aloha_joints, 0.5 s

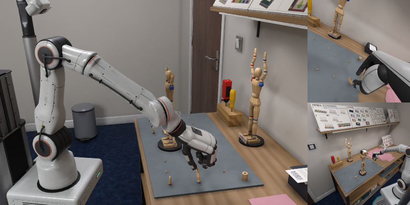R joints 8 5 117 34 33 -59, 628 20 93, 2 14 -99, 98 20 5, 7, tips 21 46 176, 22 87 178, 9 62 105, -14 58 93, -30 55 84. Torso joints 383. Camera 626 -925 697, -16 92 -35, 99 16 -3
[0.147, 0.086, 2.033, 0.597, 0.574, -1.027, 0.05, 0.021, 0.046, 0.176, 0.022, 0.087, 0.178, 0.009, 0.062, 0.105, -0.014, 0.058, 0.093, -0.030, 0.055, 0.084, 0.383]

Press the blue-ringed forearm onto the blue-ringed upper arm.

[0.142, 0.111, 2.055, 0.660, 0.532, -1.086, 0.05, 0.021, 0.047, 0.176, 0.021, 0.086, 0.178, 0.009, 0.062, 0.105, -0.014, 0.058, 0.093, -0.030, 0.056, 0.083, 0.383]
